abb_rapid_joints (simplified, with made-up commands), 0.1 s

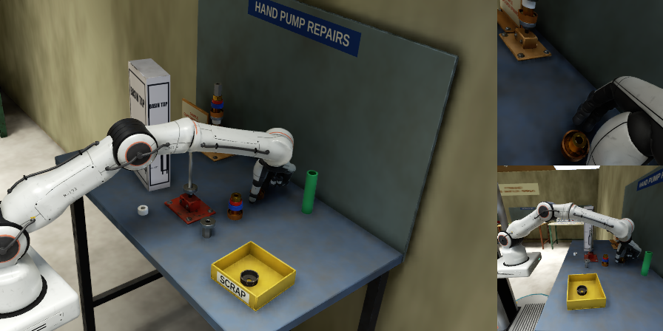R joints 17 55 52 22 68 -73, 836 -74 24, -10 22 -97, 91 42 1, 68, tips 21 21 177, 34 111 178, 9 110 177, -14 57 94, -30 56 84. Torso joints 472. Camera -286 -1073 981, 63 59 -50, 71 -70 7
MoveAbsJ [16.7,55.4,51.6,22.0,67.5,-73.3], v10, fine, tool0;
g_MoveTo 67.7;
Set_thumb [21.4,21.4,177.0];
Set_index [33.7,110.8,178.4];
Set_middle [9.1,110.0,177.4];
Set_ring [-13.8,57.1,93.7];
Set_little [-30.2,55.7,84.2];
Set_torso [471.8];

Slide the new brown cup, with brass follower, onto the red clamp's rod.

MoveAbsJ [16.6,55.5,51.5,21.4,67.7,-73.0], v30, fine, tool0;
g_MoveTo 58.1;
Set_thumb [21.4,27.4,177.0];
Set_index [33.7,104.8,178.4];
Set_middle [9.0,106.0,178.4];
Set_ring [-13.8,57.0,93.7];
Set_little [-30.0,55.8,83.9];
